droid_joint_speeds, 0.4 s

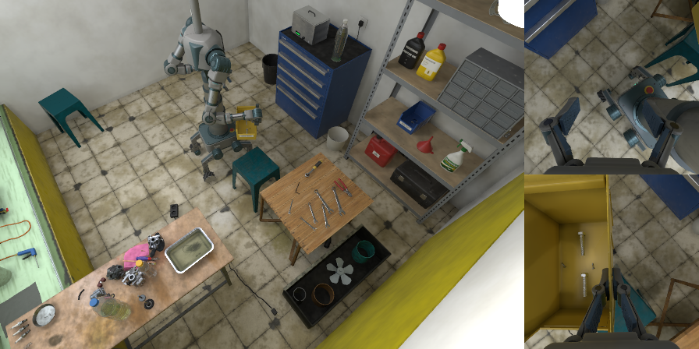R joints -29 10 29 119 50 -93 99, 209 -331 706, 17 43 -89, 90 -44 -4, 2. L joints -47 2 -11 134 8 -60 148, 186 122 714, 40 -28 -87, -59 -80 -1, 96. Torso joints 379. Base. Camera -422 -1677 2302, 24 48 -84, 89 -45 0

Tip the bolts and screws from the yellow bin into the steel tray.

[0.00, 0.00, 0.00, 0.00, 0.00, 0.00, 0.00, 1.00, 0.00, 0.00, 0.00, 0.00, -0.01, 0.00, 0.00, 0.00, 0.000, -0.328, -0.003, -0.074]
